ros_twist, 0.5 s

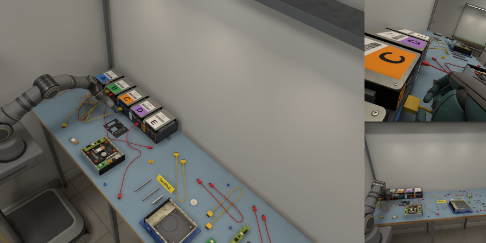R 625 -54 36, 46 -18 -87, -20 -97 9, 6, tips 14 26 90, 15 53 92, 5 36 60. Base. Camera -26 -1078 1203, 54 45 -72, 71 -70 10

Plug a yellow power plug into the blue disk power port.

twist: {linear: {x: -0.052, y: 0.000, z: 0.105}, angular: {x: 0.00, y: 0.00, z: 0.00}}
gripper: {position: 0.009}
thumb: {thumb_x: -0.001, thumb_y: -0.001, thumb_z: 0.001}
index: {index_x: 0.001, index_y: 0.005, index_z: 0.000}
middle: {middle_x: 0.000, middle_y: 0.000, middle_z: 0.000}
cmd_vel: {linear: {x: 0.000, y: 0.000}, angular: {z: 0.000}}
